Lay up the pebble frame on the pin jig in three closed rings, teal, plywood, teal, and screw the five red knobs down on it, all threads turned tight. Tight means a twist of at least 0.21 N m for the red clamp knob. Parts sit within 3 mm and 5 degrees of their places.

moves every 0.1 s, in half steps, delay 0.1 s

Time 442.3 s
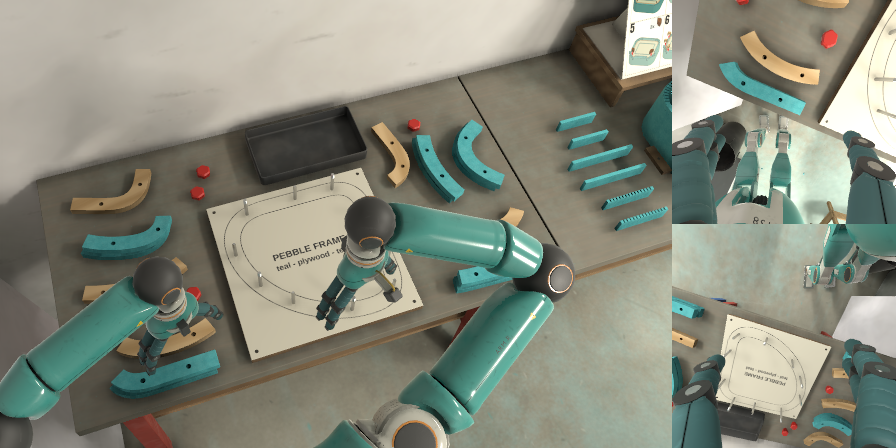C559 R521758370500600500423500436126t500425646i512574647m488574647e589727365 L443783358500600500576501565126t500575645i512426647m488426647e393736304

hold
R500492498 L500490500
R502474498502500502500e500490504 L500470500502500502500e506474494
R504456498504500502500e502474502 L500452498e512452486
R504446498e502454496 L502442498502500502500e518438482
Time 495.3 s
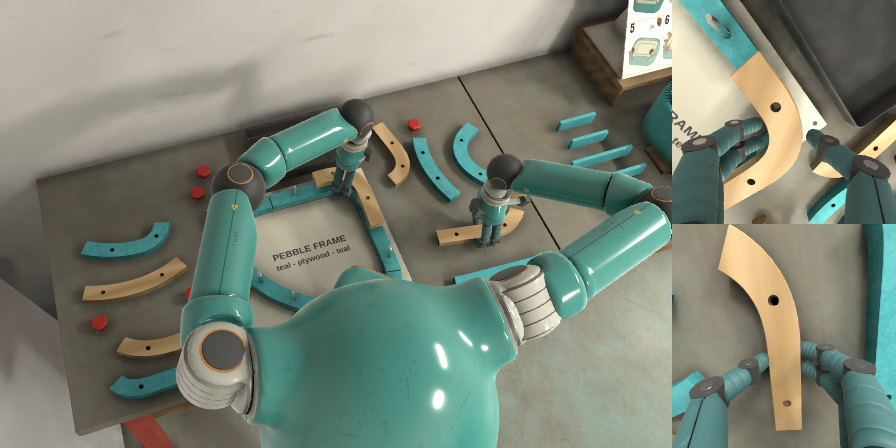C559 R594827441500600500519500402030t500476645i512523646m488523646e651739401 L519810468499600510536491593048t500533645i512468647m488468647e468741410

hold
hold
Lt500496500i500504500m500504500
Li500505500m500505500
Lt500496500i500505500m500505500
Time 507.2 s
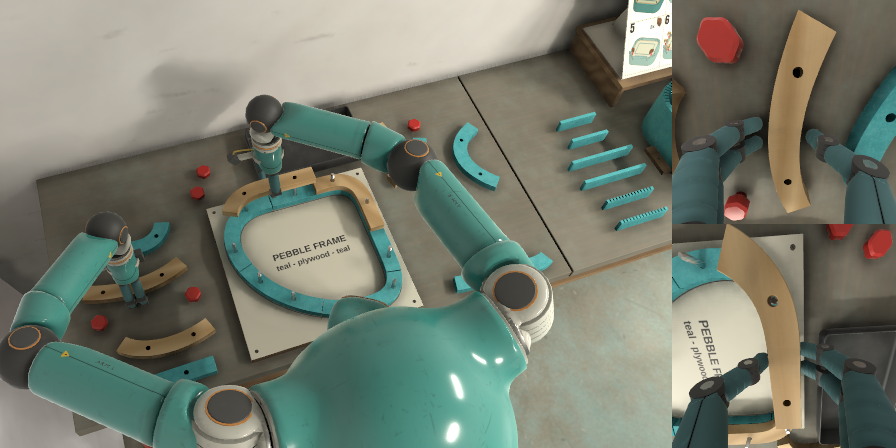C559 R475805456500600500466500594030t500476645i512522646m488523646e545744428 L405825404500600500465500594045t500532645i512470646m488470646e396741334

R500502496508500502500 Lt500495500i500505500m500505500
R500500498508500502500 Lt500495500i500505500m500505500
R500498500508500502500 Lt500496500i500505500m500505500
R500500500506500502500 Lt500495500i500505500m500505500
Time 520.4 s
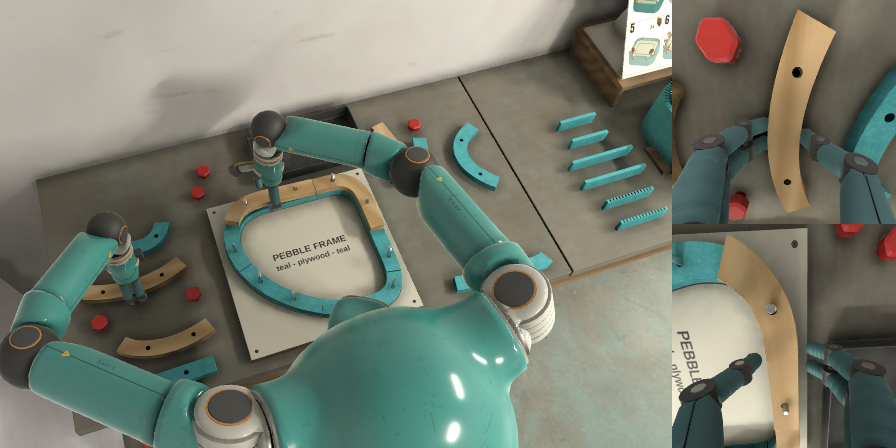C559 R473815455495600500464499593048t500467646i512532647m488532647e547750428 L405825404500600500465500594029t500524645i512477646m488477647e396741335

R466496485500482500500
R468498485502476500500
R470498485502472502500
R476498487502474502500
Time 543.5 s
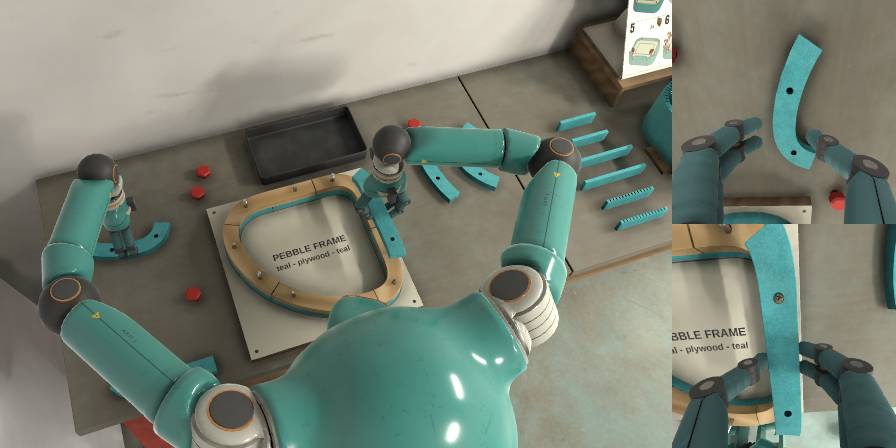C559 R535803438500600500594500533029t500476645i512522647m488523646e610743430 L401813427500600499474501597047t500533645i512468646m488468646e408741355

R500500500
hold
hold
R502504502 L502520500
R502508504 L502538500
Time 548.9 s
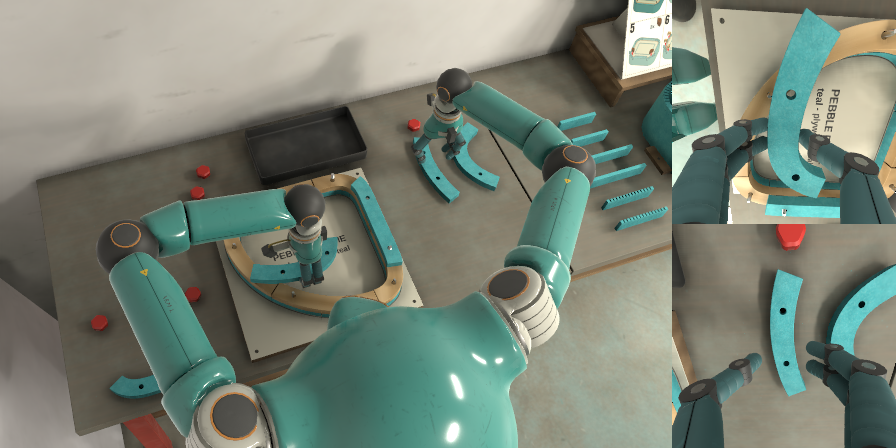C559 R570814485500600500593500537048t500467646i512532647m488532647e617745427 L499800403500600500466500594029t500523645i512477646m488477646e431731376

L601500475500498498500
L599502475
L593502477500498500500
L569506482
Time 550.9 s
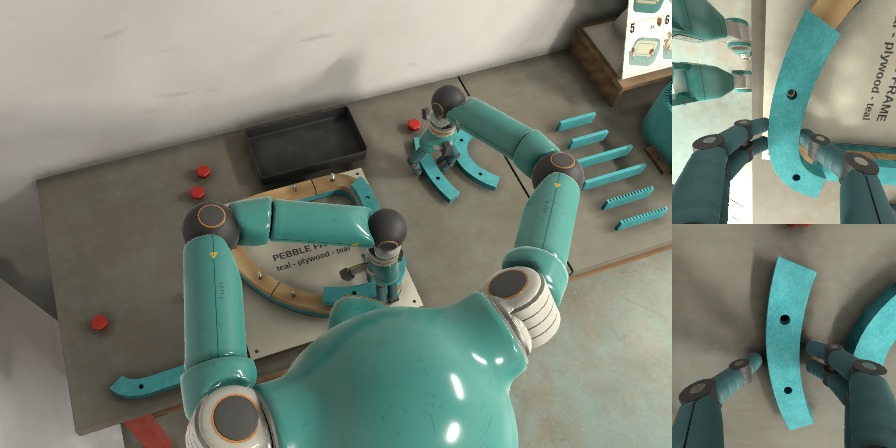C559 R569827486500600500592500538048t500467646i512532647m488532647e614751427 L532805396500600500463500593029t500524645i512478646m488477646e459735386

Rt500504500i500496500m500496500 L500502500
Rt500505500i500495500m500495500 L500504500
Rt500505500i500495500m500495500 L500512498
Rt500505500i500495500m500495500 L500518498
Rt500505500i500495500m500495500 L500520500
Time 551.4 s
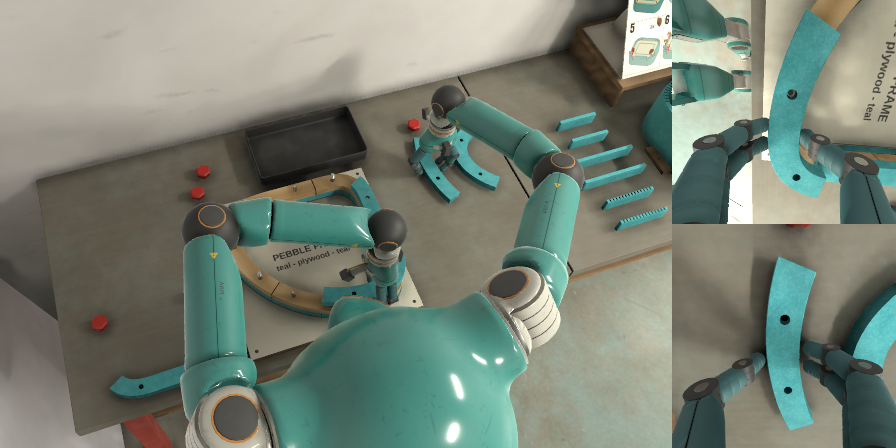C559 R569827486500600500592500538040t500471646i512528647m488528647e614751427 L532806395500600500463500593029t500524645i512478646m488478646e459736386

Rt500505500i500495500m500495500 L500520500
Rt500505500i500495500m500495500 L500518500
Rt500501500i500499500m500499500 L500514500
Rt500506498i500496499m500496499 L500510500
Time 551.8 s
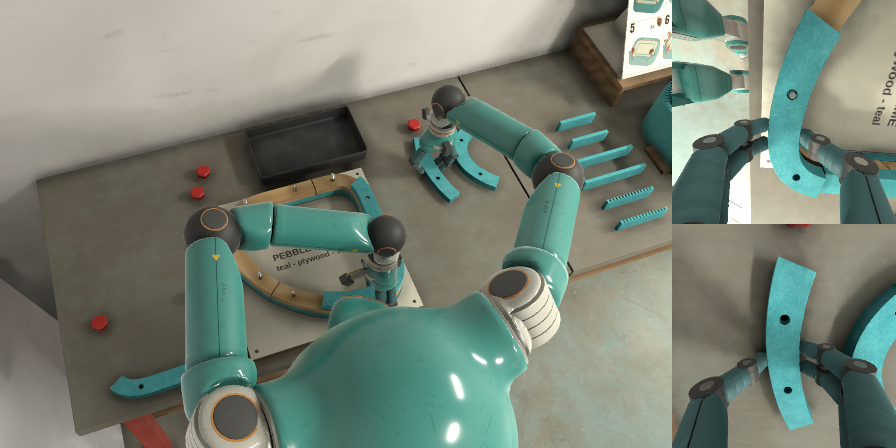C559 R569827486500600500592500538032t500475646i512524647m488524647e614751427 L532811395500600500464500593029t500524645i512478646m488478646e459738386

Rt500511496i500492497m500492497 L500506500
Rt500514495i500489497m500490497
hold
Ri500489497m500490497
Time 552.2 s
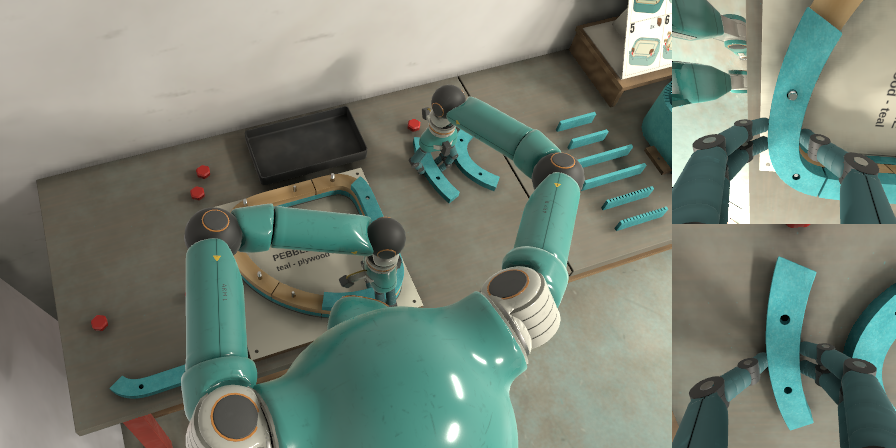C559 R569827486500600500592500538030t500476645i512523647m488523646e614751427 L532812395500600500464500593029t500524645i512478646m488478646e460739386

Rt500513496
R500496500 L500502500t500491498i500507498m500507498
R500474500 Lt500497499i500502499m500502499
R498446498500498500500 L500500500t500501500i500499500m500499500
R486424486500492500500 Lt500502500i500498500m500498500
R471416471500488500500 L500496500t500503500i500497500m500497500
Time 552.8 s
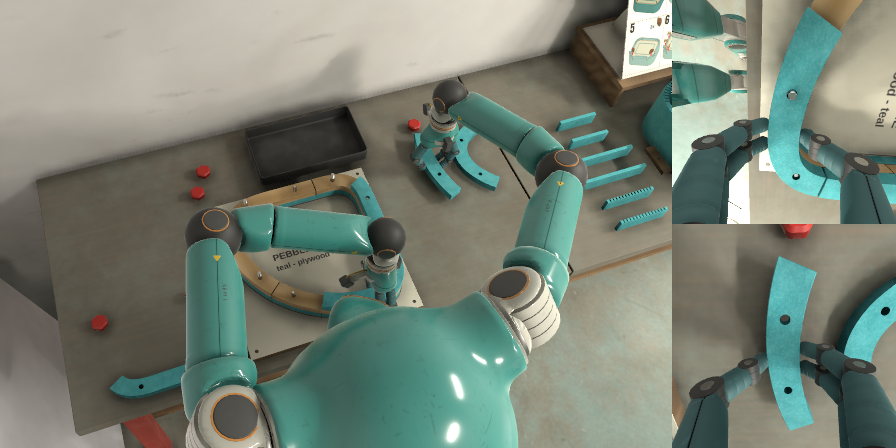C559 R569821486500600500592500539030t500476645i512523647m488523646e615748427 L532812395500600500464500593031t500525645i512477646m488477646e460739386

R453424455500486500500 L496476500t500504500i500496500m500496500
R440442442498484500500 L486460498t500507500i500493500m500493500
R430462434498484498500 L454464493500502500500
R426474430500484498500 L420476490
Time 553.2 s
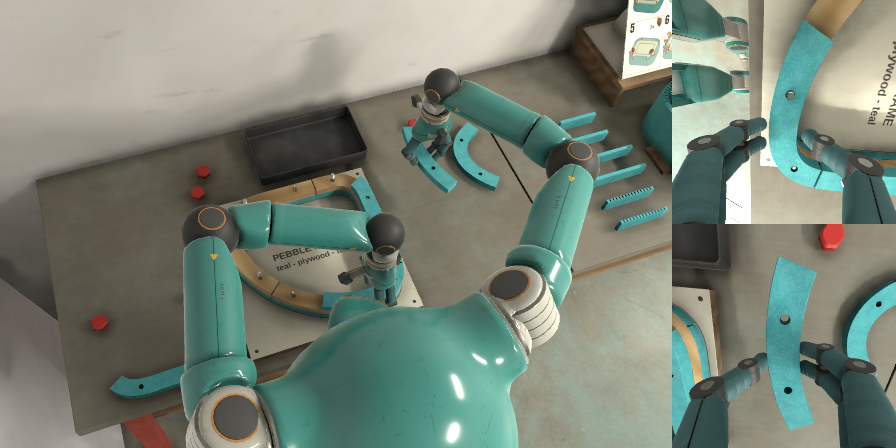C559 R560805476500600500587500549030t500476645i512523647m488523646e617741427 L531807395500600500464500593040t500529645i512472646m488472646e458736386

R424484428498484500500 L400486485i500498500
R422490428498484502500 L398492481
R424496426498484500500 L401496477
R424500426500484500500e456504517 L403498475
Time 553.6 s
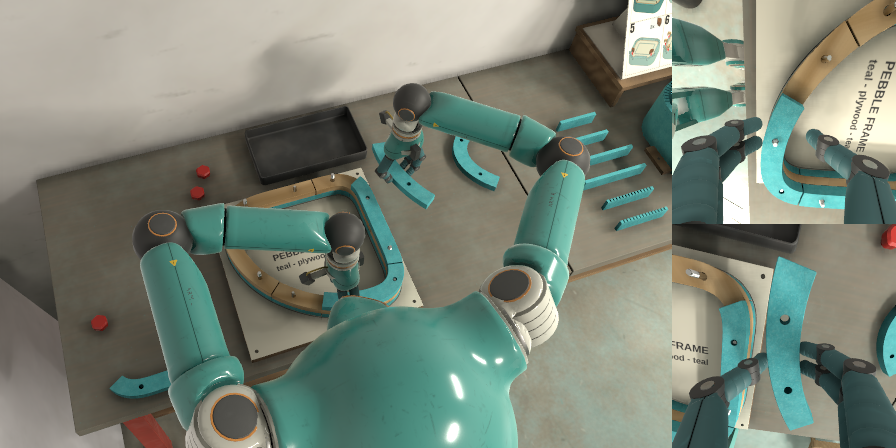C559 R543801460500600500581500559030t500476645i512523647m488523646e612741429 L511803392501600500464500593047t500533645i512468646m488468646e438733380

R424500428500484500500 L401500473
R424500428498484500500 L401500471e418484436
R424500428498484500500 L403500469e422482428
R422500428500484500500 L405500467
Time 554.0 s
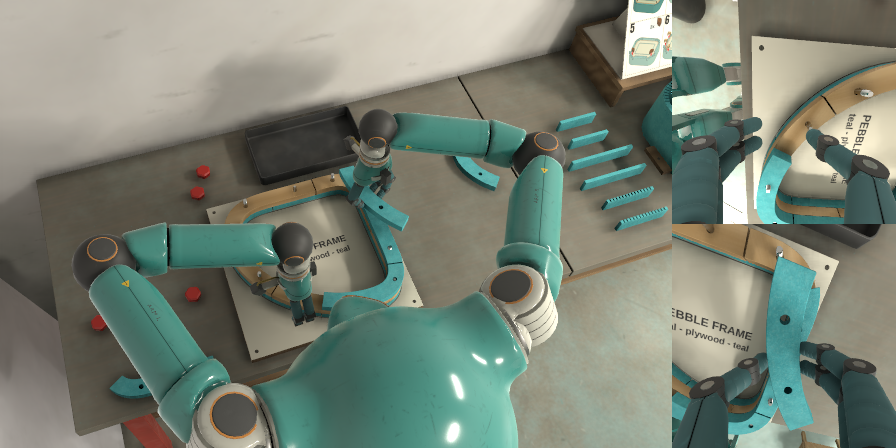C559 R527801443500600500573500569030t500476645i512523647m488523646e601743433 L489803386501600500464500593048t500533645i512468646m488468646e418731366

R422500426500484500500 L405500463500502502500
R424502426498484500500 L405502459
R424500428498484502500 L407500459
R424500428500484502500 L409500458
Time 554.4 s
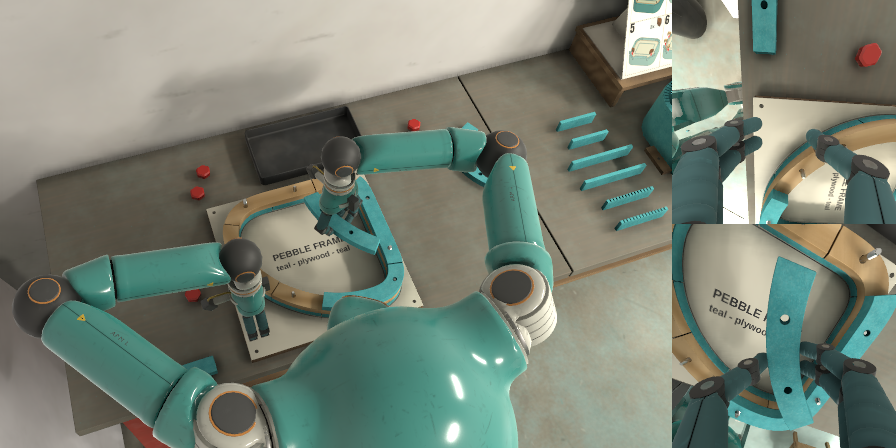C559 R510801427501600500564500577030t500476645i512523647m488523646e585746435 L468803377500600500465500594048t500533645i512468646m488468646e402728346

R424500426500484500500 L409502454e463476389
R424500426500484500500 L409504452e473472385
R426502430500486500500 L413508450
R430502434500486502500 L415514448
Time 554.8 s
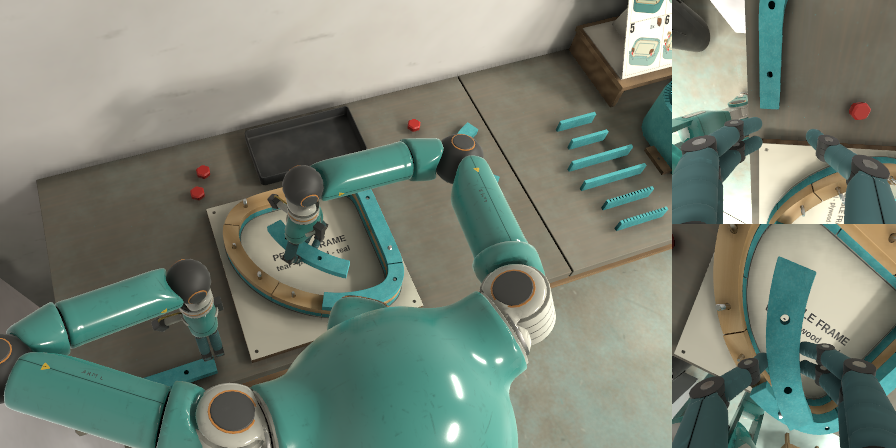C559 R493801410500600500554500584030t500476645i512523647m488523646e565748434 L448804367500600500465500594048t500533645i512468646m488468646e393723321

R447508449498490502500 L419524446
R467510469 L429530452
R484506486500498500500 L455534469
R496502496 L478532485
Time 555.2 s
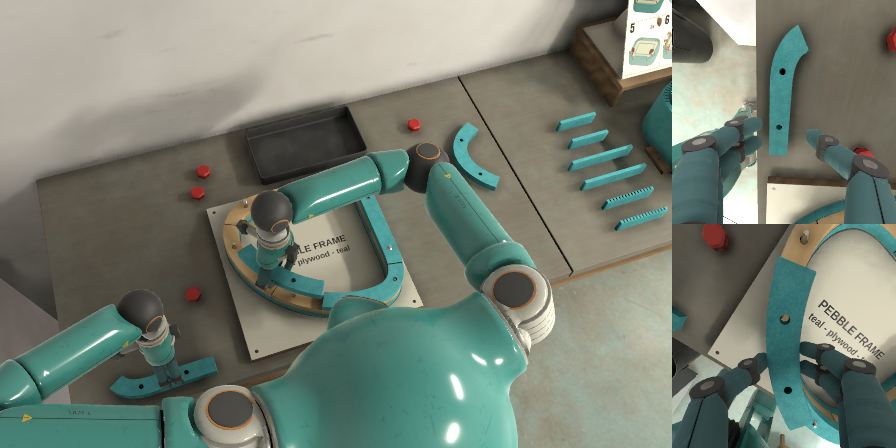C559 R481803399500600500548500588030t500476645i512523647m488523646e551749429 L430809355501600500465500594048t500533645i512468646m488468646e393720298

L492520496
hold
hold
hold
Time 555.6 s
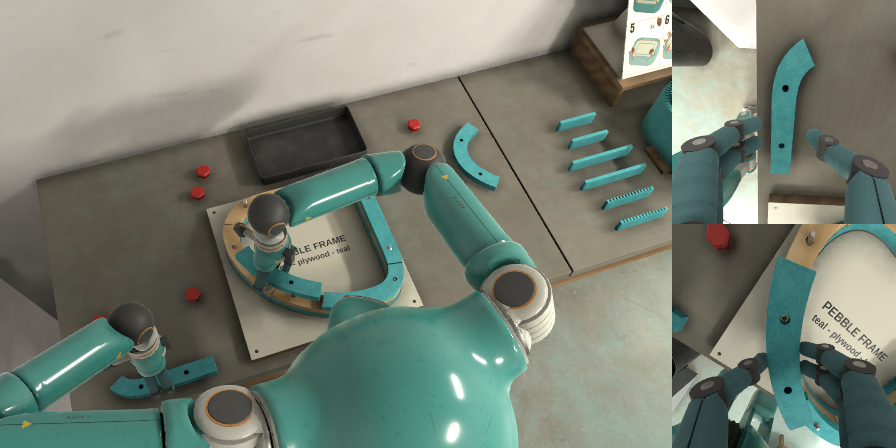C559 R481803398500600500547500588030t500476645i512523647m488523646e550749429 L427813353500600500465500594048t500533645i512468646m488468646e393721297

R504508498 L502522498
R506516496500498500500 L502542498
R506514498 L502546498
R502508500 L502538500
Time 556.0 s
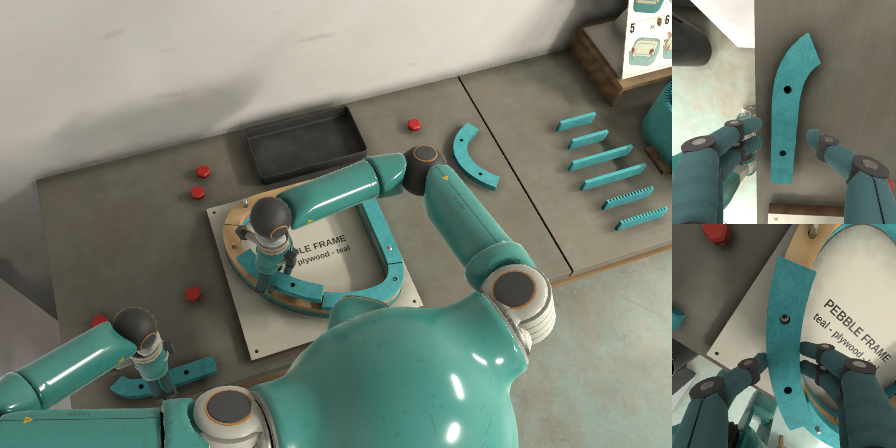C559 R482805398500600500546500589030t500476645i512523647m488523646e551750429 L428819353500600500465501594048t500533645i512468646m488468646e392723298

L500532500e498512516
L500526500
L500512500
L500504498
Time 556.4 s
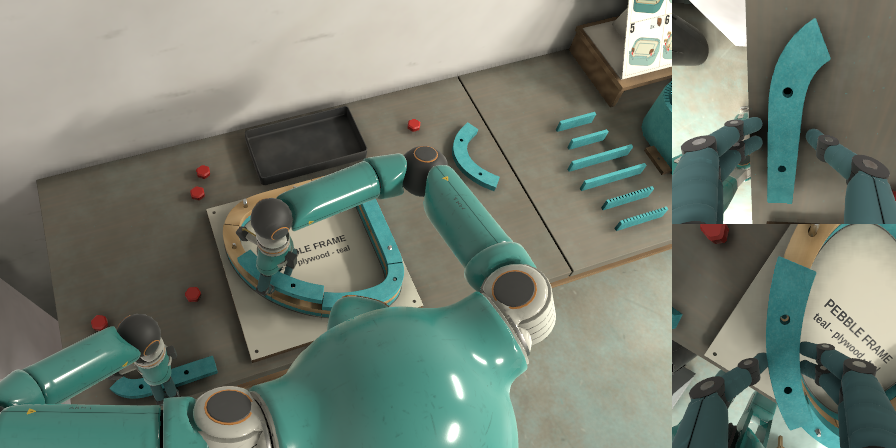C559 R482806398500600500546500589030t500476645i512523647m488523646e551751429 L428826353500600500465500594048t500533645i512468646m488468646e392727302

hold
L500500500
R500500500 Lt500496500i500504500m500504500
R500502500 Lt500495500i500505500
R498504500500498500500 Lt500495500m500504500
R498510500 Lt500495500i500505500m500504500
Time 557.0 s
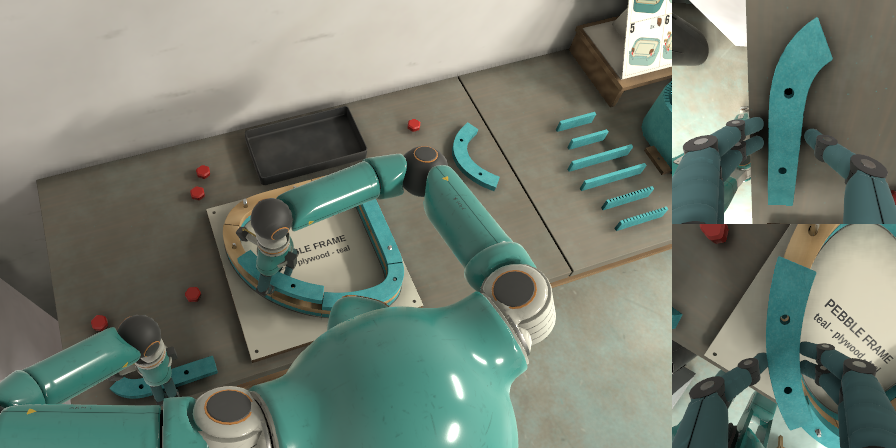C559 R482806398500600500546500589030t500476645i512523647m488523646e551751429 L428826353500600500465500594042t500530645i512471646m488471646e392727302

R500518500 Lt500495500i500505500m500504500
R502520500 Lt500495500i500505500m500504500
R500520500 Lt500501500i500505500m500504500
R500518500 Lt500501500i500499500m500504500
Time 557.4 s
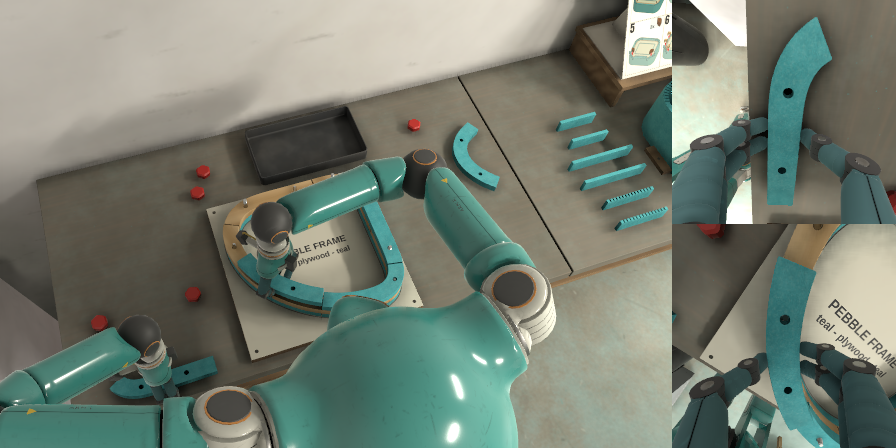C559 R482809398500600500545500589030t500476645i512523647m488523646e551753428 L428826353500600500465500594032t500525646i512476647m488475646e392727302

R500516500 Lt500498500i500501500m500499500
R500510500 Lt500492498i500503499m500502499
R500506500 Lt500487496i500508497m500506498
Lt500486496i500511497m500509498
